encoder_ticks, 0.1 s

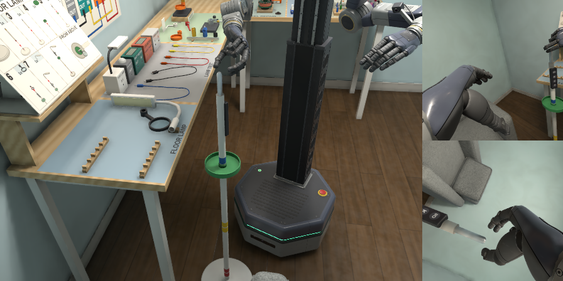R joints -36 -14 15 115 19 -33 -91, 468 -67 1143, 90 -15 -42, 15 99 -2, 42, tips 15 18 125, 23 75 126, 7 75 125, -10 40 66, -21 39 59. L joints 5 -22 61 111 91 -91 -56, 287 307 1149, 40 -50 -77, -86 9 -50, 96, tips 15 12 123, 21 -106 124, 4 -106 125, -13 -107 122, -28 -104 102. Torso joints 833. Base. Camera 1308 442 1604, -66 -45 -60, -53 84 -5
1636,1886,2223,3358,2264,1678,1011,42,15,18,125,23,75,126,7,75,125,-10,40,66,-21,39,59,2102,1794,2737,3314,3088,1007,1407,96,15,12,123,21,-106,124,4,-106,125,-13,-107,122,-28,-104,102,833,0,0,2048

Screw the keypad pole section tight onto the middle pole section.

1632,1949,2298,3355,2376,1508,947,43,15,18,125,23,76,126,7,76,125,-10,40,66,-21,39,59,2101,1794,2738,3314,3088,1007,1407,96,15,12,123,21,-106,124,4,-106,125,-13,-107,122,-28,-104,102,833,0,0,2048
